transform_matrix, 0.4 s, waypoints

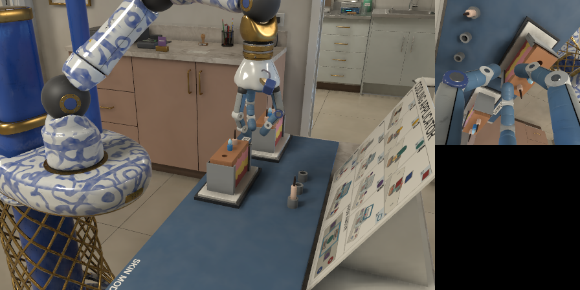R 509 138 167, -1 0 -100, -97 -25 1, 22, tips 0 -19 146, 16 9 146, -16 10 147. Base. Camera 895 -534 473, -53 74 -41, 81 58 0
matrix: 0.251 -0.968 -0.008 0.509 -0.968 -0.251 0.005 0.138 -0.007 0.006 -1.000 0.167; gripper: 0.022; thumb: 0.000 -0.019 0.146; index: 0.016 0.009 0.146; middle: -0.016 0.010 0.147
base: 0.000 0.000 0.000

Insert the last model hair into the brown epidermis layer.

matrix: 0.252 -0.968 0.007 0.600 -0.968 -0.252 0.004 0.140 -0.003 -0.008 -1.000 0.128; index: 0.017 0.010 0.146
